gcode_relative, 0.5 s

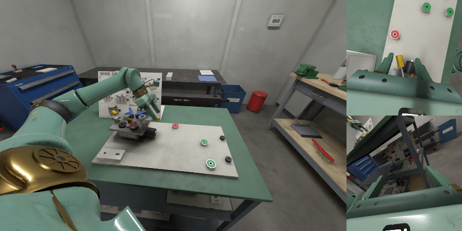R 305 -258 667, 60 79 -7, 76 -60 -26, 110. L 473 434 981, 25 -40 -88, -83 -56 3, 56. Base. Head 40 36. Camera 160 57 1324, 62 52 -59, 64 -77 0

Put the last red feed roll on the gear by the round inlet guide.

T2 G91 G1 X81.8 Y-46.4 Z-51.3 A6.2 B3.1 C11.3 S56.3
